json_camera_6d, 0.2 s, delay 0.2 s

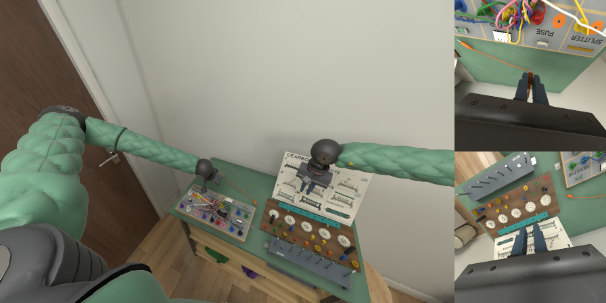R 330 162 639, 0 77 63, -82 -36 44, 14. L -62 172 868, 22 46 86, -87 -31 39, 10. Camera 826, 0 -78 -63
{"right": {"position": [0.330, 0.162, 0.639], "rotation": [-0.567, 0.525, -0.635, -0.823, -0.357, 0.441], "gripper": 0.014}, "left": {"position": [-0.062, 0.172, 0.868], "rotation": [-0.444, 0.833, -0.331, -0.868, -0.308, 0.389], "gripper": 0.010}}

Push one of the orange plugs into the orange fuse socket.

{"right": {"position": [0.329, 0.163, 0.637], "rotation": [-0.567, 0.525, -0.635, -0.824, -0.357, 0.440], "gripper": 0.014}, "left": {"position": [-0.126, 0.225, 0.854], "rotation": [-0.386, 0.911, -0.145, -0.871, -0.308, 0.384], "gripper": 0.000}}
